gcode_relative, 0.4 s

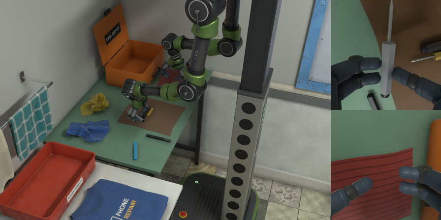R 381 -270 87, 27 0 -96, 96 1 27, 33, tips 0 -26 129, 12 25 131, -12 25 130. L 433 89 49, 11 2 -99, -37 -93 -6, 12, tips 0 16 128, 12 -14 130, -12 -13 130. Base. Camera -278 1647 1401, 27 -75 -60, -94 -34 1

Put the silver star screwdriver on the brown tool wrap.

T1 G91 G1 X0.0 Y0.0 Z0.0 A0.0 B0.0 C0.0 S33.5
T2 G91 G1 X-9.0 Y-23.2 Z5.7 A1.8 B-1.7 C-14.4 S8.5
